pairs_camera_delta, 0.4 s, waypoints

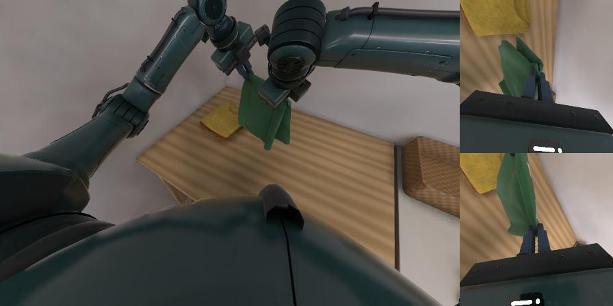R 138 -146 399, 26 1 97, 68 -71 -18, 7. L 56 -242 473, 48 24 84, 67 -72 -18, 7. Base. Head 14 53. Camera 1276, 0 -61 -79

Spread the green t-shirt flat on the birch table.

R: position x=+15 y=+32 z=-23 rotation rx=-2.7 ry=+0.6 rz=+9.1 grip=+1 | L: position x=+32 y=+24 z=-17 rotation rx=-2.8 ry=+0.8 rz=+9.2 grip=-1 | base forward=+0 left=+0 turn_left=+0.0
